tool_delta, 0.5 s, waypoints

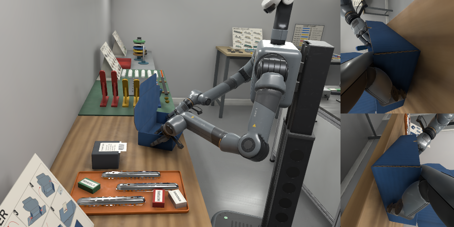R 30 664 1528, -74 67 7, -20 -11 -97, 7, tips 18 20 124, 23 43 115, 6 44 113, -13 45 110. L -39 670 1280, -69 70 20, -34 -6 -94, 5, tips 16 -23 124, 24 -45 116, 6 -45 112, -13 -44 109. Base. Camera 693, 2 37 93, 100 -5 0

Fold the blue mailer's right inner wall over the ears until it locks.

R512495513499490499493t500512498i500497498m500497498r500497498 L503500505500501500495t502490498i500503498m500502499r500501499 B500500500
